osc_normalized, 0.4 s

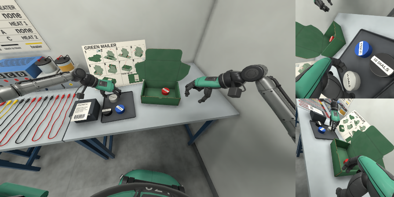R 488 -164 144, 5 8 -100, 53 84 10, 50, tips 15 15 124, 24 80 125, 6 79 125, -10 40 67, -22 39 59. L 533 309 44, 25 6 -97, -22 97 0, 66, tips 15 -6 125, 24 -87 126, 7 -87 126, -10 -41 66, -22 -39 59. Base. Head 8 42. Camera 130 12 509, 66 10 -75, 14 -99 -2

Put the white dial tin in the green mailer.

[0.000, 0.000, 0.000, 0.000, 0.000, 0.000, -0.05, 0.000, 0.000, 0.000, 0.000, 0.000, 0.000, 0.000, 0.000, 0.000, 0.000, 0.000, 0.000, 0.000, 0.000, 0.000, -0.003, 0.005, -0.098, 0.012, 0.006, 0.000, 0.28, 0.001, -0.065, 0.001, 0.000, 0.047, -0.003, 0.000, 0.053, -0.002, 0.000, 0.000, 0.000, 0.000, 0.000, 0.000, 0.000, 0.000, 0.000, 0.000, 0.000]
